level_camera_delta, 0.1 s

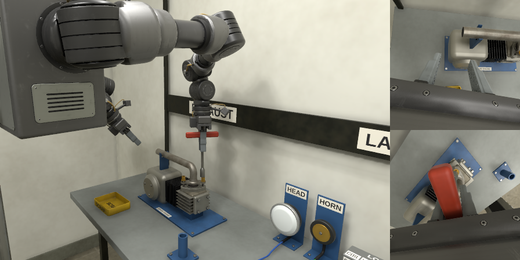R 30 288 985, 2 100 -8, 14 -9 -99, 20. L -244 299 1116, 56 77 31, 49 0 -87, 50. Camera 561, 0 22 98, 100 -1 0

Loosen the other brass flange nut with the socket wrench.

R502502490502495501481 L501500498500500500500
